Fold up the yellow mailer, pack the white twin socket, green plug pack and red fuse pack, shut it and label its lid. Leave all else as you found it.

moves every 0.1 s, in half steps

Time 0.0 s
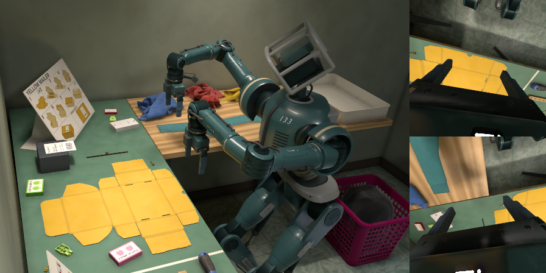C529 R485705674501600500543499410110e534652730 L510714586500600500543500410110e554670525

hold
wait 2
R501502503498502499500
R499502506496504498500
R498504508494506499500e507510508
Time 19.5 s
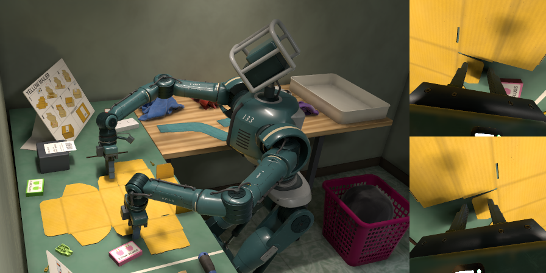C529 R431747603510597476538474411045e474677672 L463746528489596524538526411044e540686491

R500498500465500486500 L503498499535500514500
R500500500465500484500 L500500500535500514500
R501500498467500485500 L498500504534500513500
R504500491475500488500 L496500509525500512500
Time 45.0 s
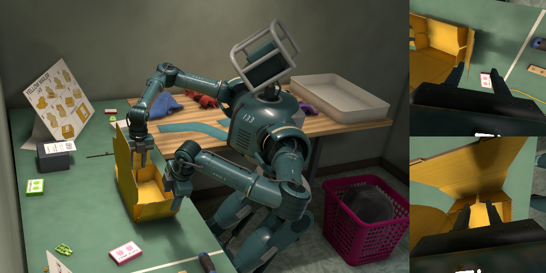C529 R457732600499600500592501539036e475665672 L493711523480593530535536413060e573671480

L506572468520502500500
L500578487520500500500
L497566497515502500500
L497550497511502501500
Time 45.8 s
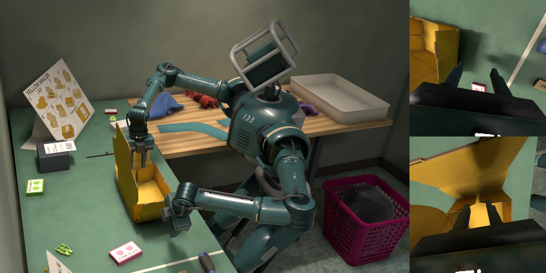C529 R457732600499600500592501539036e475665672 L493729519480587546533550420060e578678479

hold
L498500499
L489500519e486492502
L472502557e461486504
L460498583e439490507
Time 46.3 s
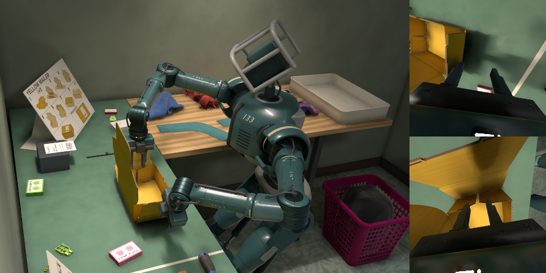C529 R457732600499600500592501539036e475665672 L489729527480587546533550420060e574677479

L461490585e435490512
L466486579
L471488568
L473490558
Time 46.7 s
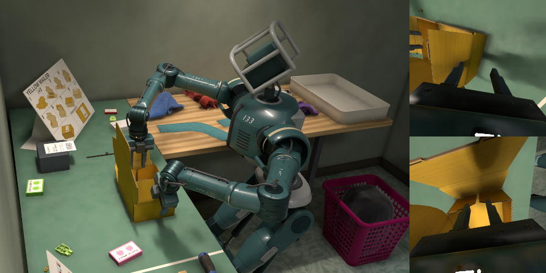C529 R457732600499600500592501538035e475665672 L482727543481587546534549420060e560674482

L477494551498500499500
L477500551493498497500
L477508551485500493500
L482518544482500492500
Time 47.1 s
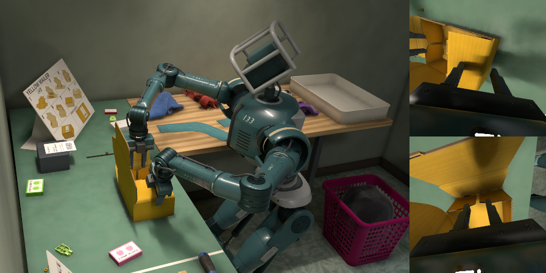C529 R457732600499600500592501539035e475665672 L478727554484591539535542416060e548672487

L488530527481500493500
L488536512479498497503
L487542500475494506500
L484544497469494514494
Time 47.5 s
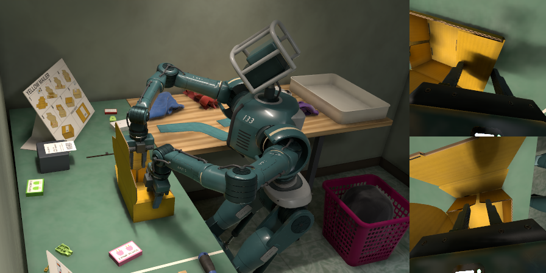C529 R457732600499600500592501538035e475665672 L476735556482596521538527411063e539670492

L486536492467494515500e469482525
L485528489467494515485e467478529
L484528486467496515500
L487522485467498515486
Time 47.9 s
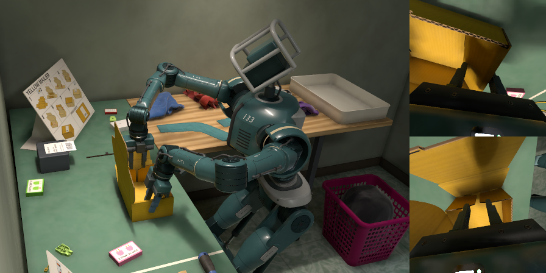C529 R457732600499600500592501538036e475665672 L473740554472596498539510408046e533666498

L489516480465498515500
L491514476466500511490
L497512468470502504500
L499510469474500499494
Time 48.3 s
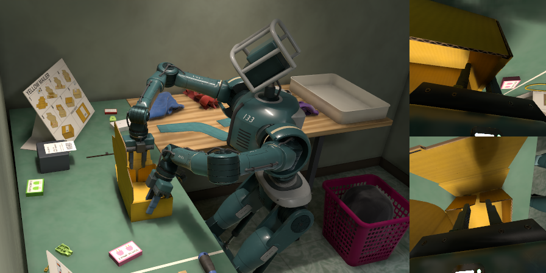C529 R457732600499600499592501538035e475665672 L472742550464590475537489408030e527664503

L503512470477498496500
L502514477481496493490
L502516481485496493490
L501522487492496494490
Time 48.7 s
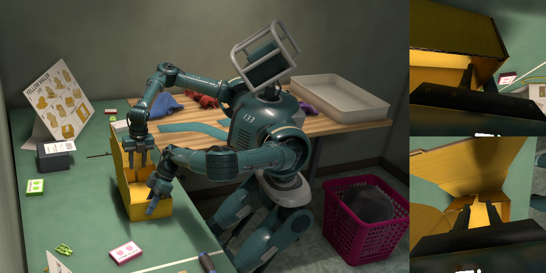C529 R457732600499600499592501538036e475665672 L472742547464588468537482409020e526663505

L502532490
L501540494
L501542494e485512513
L502540495
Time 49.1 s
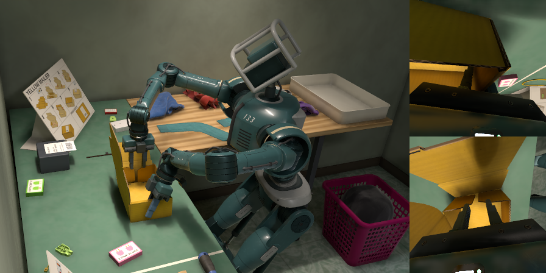C529 R458732600499600500592501538036e475665672 L472744547464588469537483409020e526664505

hold
hold
hold
hold
L502528496
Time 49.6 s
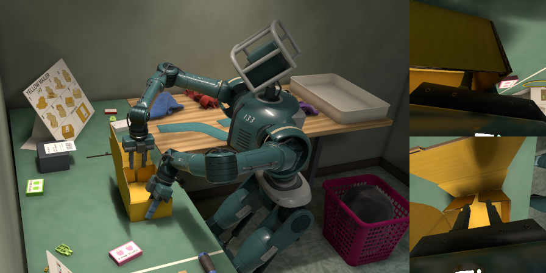C529 R458732600499600500592501538036e475665672 L472745547464588469537483409020e526665505

L502532496
L502534496
L502536496492496494518
hold
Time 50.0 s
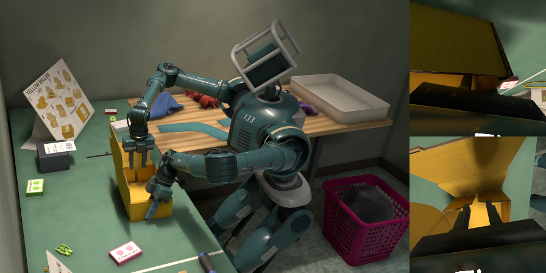C529 R458732600499600500592501538036e475665672 L472746547464588470537483409021e526665505

hold
L499528497
hold
L499532497
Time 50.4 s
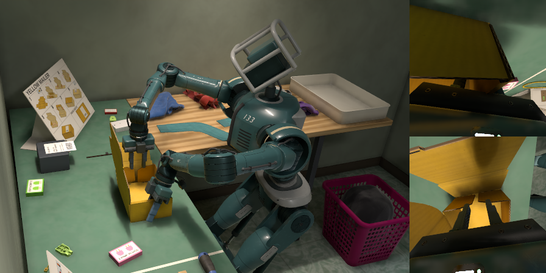C529 R458732600499600500592501538035e475665672 L473747546467589468537481409038e525666505

L499538497
hold
hold
hold
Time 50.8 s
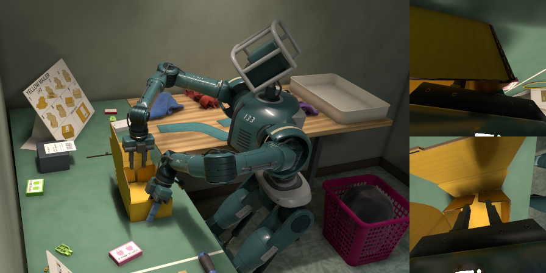C529 R458732600499600500592501538035e475665672 L473747546467589469537481409038e525666505

hold
R505482504501502498500 L497532501500496504500
R508454510500506496500 L495528506508496506500
R505444513496518494500 L494522508512496508500
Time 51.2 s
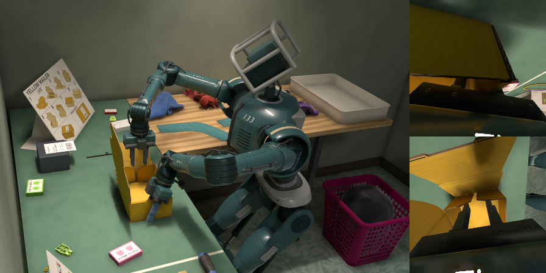C529 R459728601501600500593500537036e476663674 L473747547466590472537486408038e526666504

R499450517494528489500 L494518508514498508500
R494456522495534487500 L494516504
R491458524494534489500e509480528
R491460524494534489500
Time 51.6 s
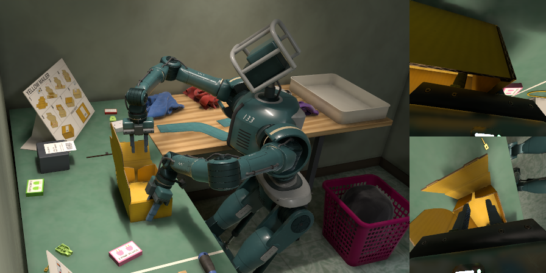C529 R458717606508600495599493514036e477659680 L472747549463591479538494408038e528667502

R490464526495534487524
R488470530495534487500
R486478535495534487500
R483488538494532489500
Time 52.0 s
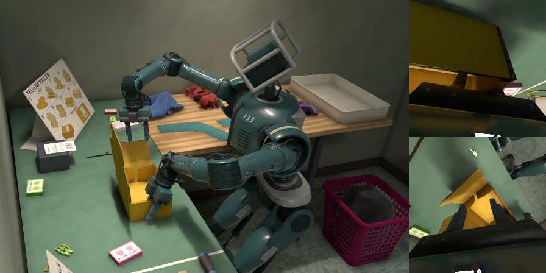C529 R456710613515598488598483488058e479658688 L472747549463591479538494408038e528667502

R482498540496532489500
R480504544497534488500
R479506545495534487500e515506540
R477506546494532489500
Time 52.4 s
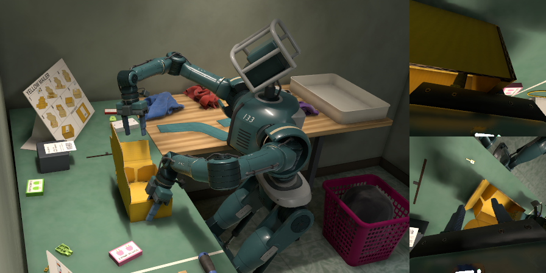C529 R452709622520596480590474464060e482660697 L472747549463591479538494408038e528667502

R477506546494532489500
R478510543495534487500
R480512539497534488500
R482520534496534489500
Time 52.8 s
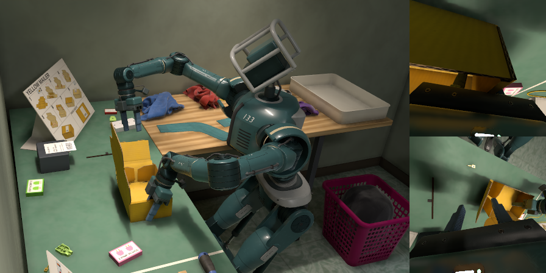C529 R448711632522593471575465444060e485663704 L472747549463591479538494408038e528667502

R487528525494534489500
R491538516494532489500
R492546507496532489500
R492552503495534487500e507516514
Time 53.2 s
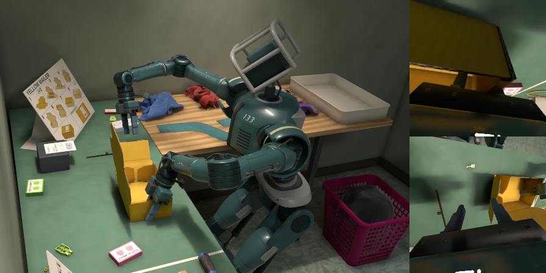C529 R446717635521590463558458430060e488668710 L472747549463591479538494408038e528667502

R496552500495534487500
R495550502496532489500
R495544502495528491500
R496528500496518494500
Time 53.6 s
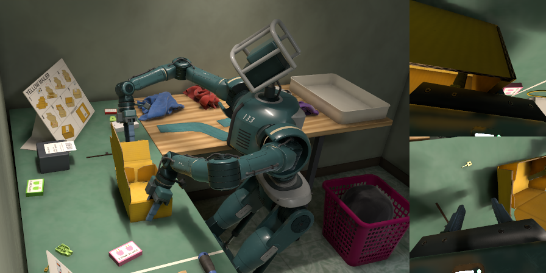C529 R445728636518587454533451419060e489672713 L472747549463591479538494408038e528667502

hold
R498502499
hold
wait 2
R496502498
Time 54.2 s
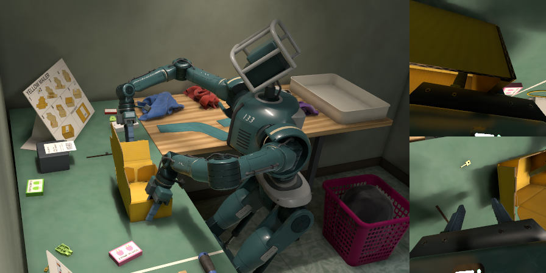C529 R445730636517586453530450419060e489672713 L472747549463591479538494408038e528667502

R496504498
hold
hold
hold
R507502475
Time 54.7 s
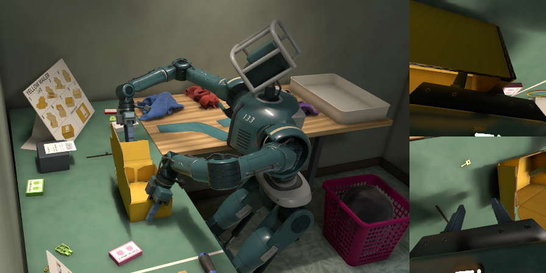C529 R445730636517587453530450419060e489672713 L472747549463591479538494408038e528667502

R516502450
R520502441
R520502441e485490475
R523496431e482482468
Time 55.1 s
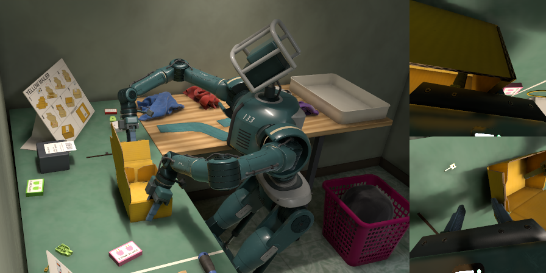C529 R450730624517587453530450419060e486671708 L472747548463591479538493408038e528667502

R527488422
R525488426
R521490435
R519492445502500501500
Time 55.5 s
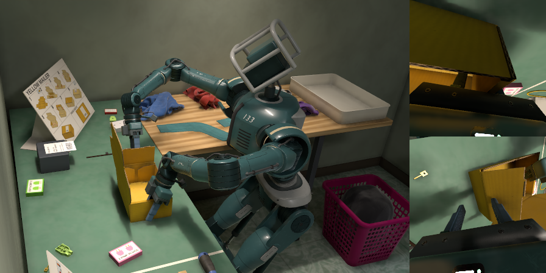C529 R455727608517587453530450419060e482668699 L472747549464591479538493408038e528667502

R518496447504500502500
R517504448511500505500e484476449
R516514450517500506500e484470438
R510524463519500507500
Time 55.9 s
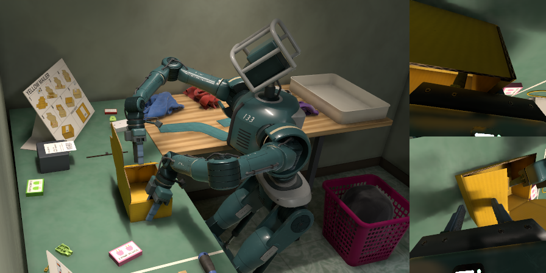C529 R460728598514591461532458415060e478664688 L472747549463591479538494408038e528667502

R505534476518500508503
R495540487515504516500
R489544491513506526496
R483542494514506533500
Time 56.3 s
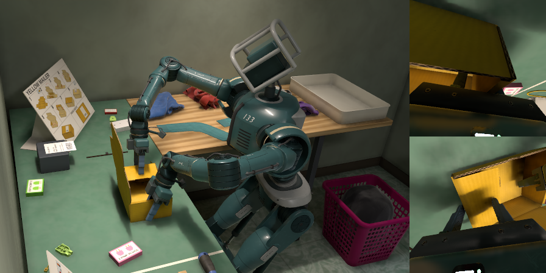C529 R459735595501596473534474410059e477660679 L472747549463591479538494408038e528667502

R482538492513506534487
R480534495513504534500
R483530494511502534490e505474452
R480526500513502534490
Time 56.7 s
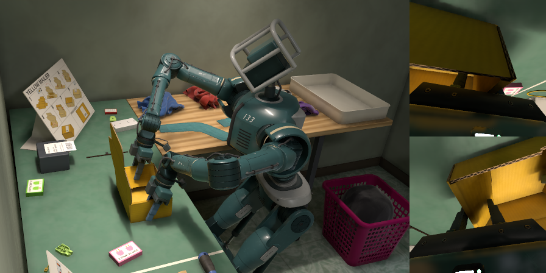C529 R455740595474595484535494407040e478654670 L472747549463591479538494408038e528667502

R482524505514500531490e502494461
R475518515517500525490e498508471
R478516519519500520491e496512480
R481512518519500515500
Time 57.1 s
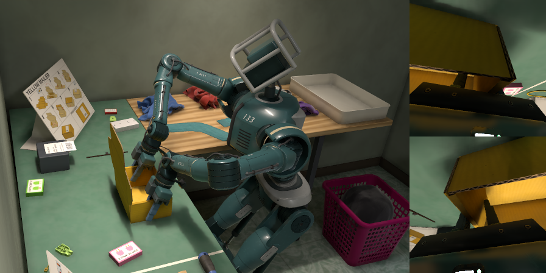C529 R452742597456590494536511407029e478653664 L472747549463591479538494408038e528667502

R483514518517502510490
R485516518515504505490
R490518513512504503490
R491528511510504502490 L499518497498498504500
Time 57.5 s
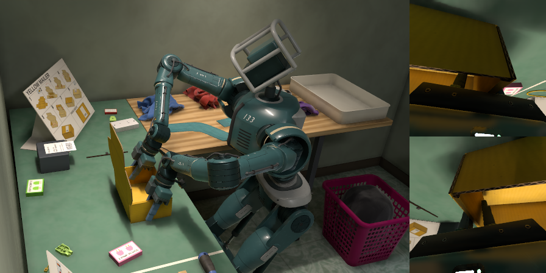C529 R451742599452588498536517408017e478653663 L472747549464591478538493408038e528667502

R493538506509504500491e491530487
R493546506509504500497
R492552507
R493540506508504502500
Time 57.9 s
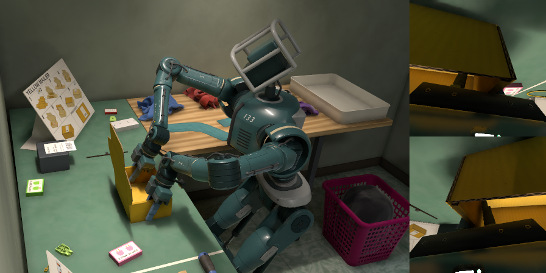C529 R451745599453588498536518408020e477656663 L472747549463590479538494408038e528667502

hold
hold
R498526505508504502506
hold
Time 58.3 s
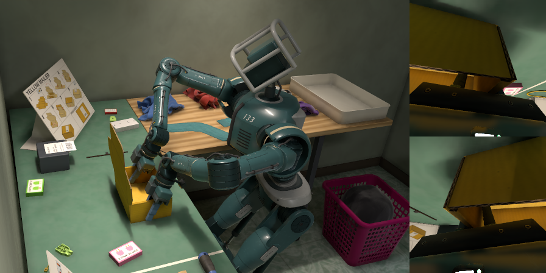C529 R450746599453588498536517408020e477657663 L472747549463590479538494408038e528667502

hold
R498528505
R498532505
R498534505
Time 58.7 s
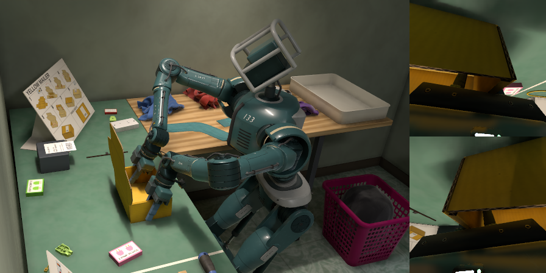C529 R450747599453588498536517408020e477657663 L472747549463590479538494408038e528667502

R498534505510504502518e494524484
R498534505e493528486
Re497518483
hold
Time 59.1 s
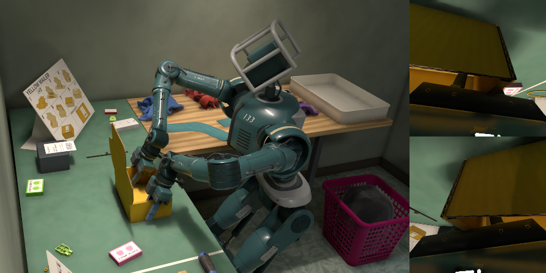C529 R450748599453588500536519409038e476659663 L472747549463590479538494408038e528667502

hold
R497532501
R497536501
hold
R497536501
R497536501503504503500
hold
R497530501 L499512497
R497500501 L499482497
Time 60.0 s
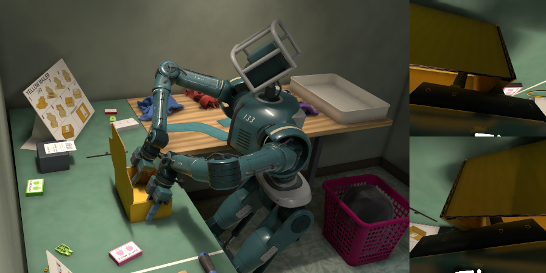C529 R451748599454589501536519409038e476659663 L472747549464591479538494408038e528667502

R497462501 L499442497e512462497
R496420500 L500406496e522444495
R498400508501500503540 L505400494498502499503
R494416532502498496540 L509424484501512494500
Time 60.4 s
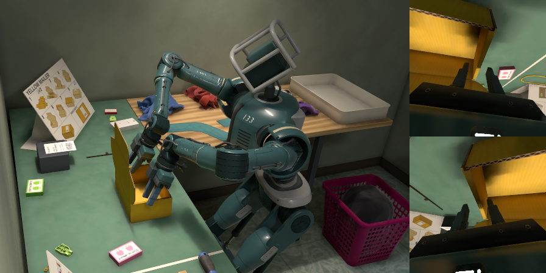C529 R450731600453588502535520409046e479651666 L472728547463590478537493407041e532658500

R487446562502498492540e517468574 L514452478501524487500
R483478585501496489539e516486589 L520470470501530483500
R481502595501496487500e516506595 L526480463501530483500
R478512600501496487500e518516594 L529484461502532481500
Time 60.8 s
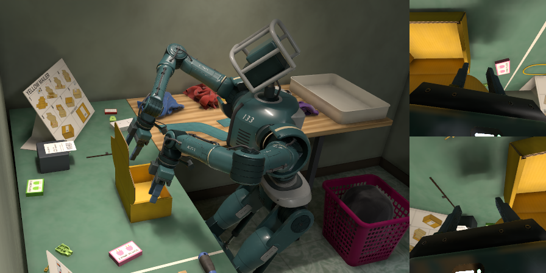C529 R447726617460592501539518410078e482648685 L477722541469594486517491402041e542656494

R480514601501496487500e524520592 L530484459502532481500
R479514603501496487500e527534594 L531486457502532481500
R482514602501496487500e530544588 L531486457502532481500
R480514601501496487500 L531486457501532483500
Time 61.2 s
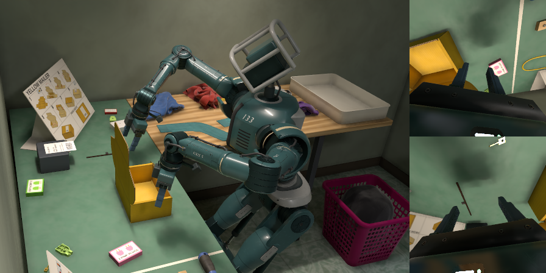C529 R442729642470595500544514411090e488655705 L484717531481598495489493401041e552657488

R480512601501494487500 L533486458501532483500
R480512601501494487500e537540563 L533486456500532480500
R480512601501496487500 L531486457500532480500
R482514602501496487500 L529486461501532483500
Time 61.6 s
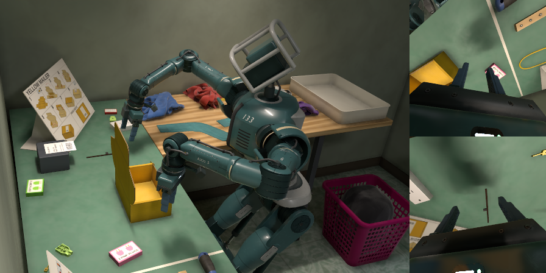C529 R437732664480598499549509413090e496664719 L491714522494600499464497407041e559659485

R480512601503496488500 L526488463502528486500
R480512601503496488500 L516494479502516490500
R480512601501494487500 L505498494500506496500
R480512601501494487500e514508513
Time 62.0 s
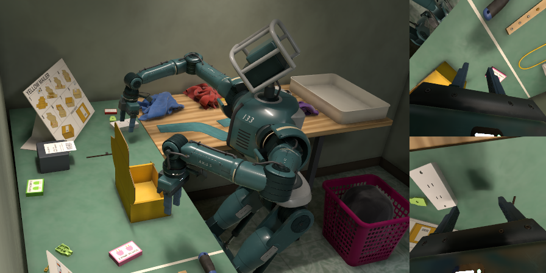C529 R433734686489599499553505415090e502668726 L494713518500600500454500411041e561660484

R483514600501496487500e509506509
R482512597501496489500e501506503
R483512591501496489500
R486508575502496492500 L500502500
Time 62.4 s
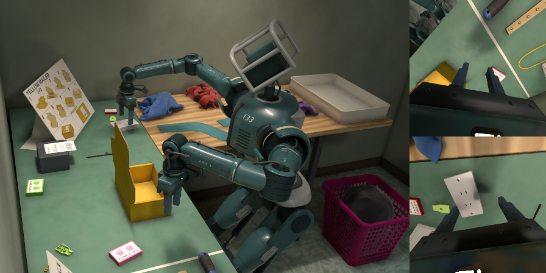C529 R429737707498600499556500417090e502670726 L494713518500600500454500411041e561660484

R490506555502496495500
R494502528502498496500
hold
hold
